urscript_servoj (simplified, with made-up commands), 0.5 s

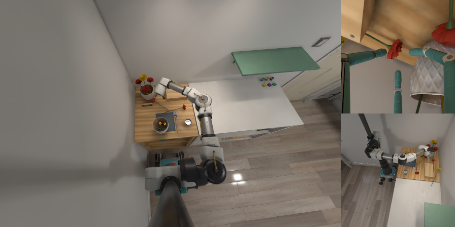R joints 90 11 -102 60 -113 50 150, 791 73 878, 58 14 -80, -6 99 12, 53, tips 0 -33 199, 28 16 199, -29 16 200. Torso joints 351. Base. Camera 72 -9 1854, 42 -3 -91, -8 -100 0
servoj([1.5673, 0.1842, -1.7854, 1.0434, -1.9691, 0.8710, 2.6202])
rq_move(177)
set_thumb([0.000, -0.033, 0.199])
set_index([0.028, 0.016, 0.199])
set_middle([-0.029, 0.016, 0.200])
set_torso([0.351])
set_base([0.000, 0.000, 0.0000])

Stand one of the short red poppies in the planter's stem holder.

servoj([1.5136, 0.1436, -1.7731, 0.9219, -1.9533, 0.8219, 2.5440])
set_index([0.029, 0.016, 0.199])
set_middle([-0.028, 0.017, 0.200])
set_base([0.000, 0.000, 0.0003])
